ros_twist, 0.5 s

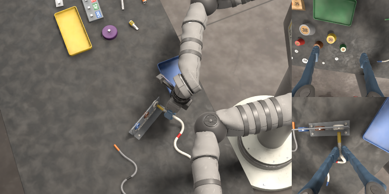R 523 153 66, 24 5 -97, -51 -85 -17, 8. L 409 644 185, 0 0 -100, 39 -92 0, 124. Camera 502 761 1705, 6 -38 -92, -100 -1 -7

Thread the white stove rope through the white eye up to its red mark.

right_twist: {linear: {x: 0.035, y: -0.027, z: 0.000}, angular: {x: 0.00, y: 0.00, z: 0.01}}
right_gripper: {position: 0.000}
left_twist: {linear: {x: 0.000, y: 0.000, z: 0.000}, angular: {x: 0.00, y: 0.00, z: 0.00}}
left_gripper: {position: 0.124}
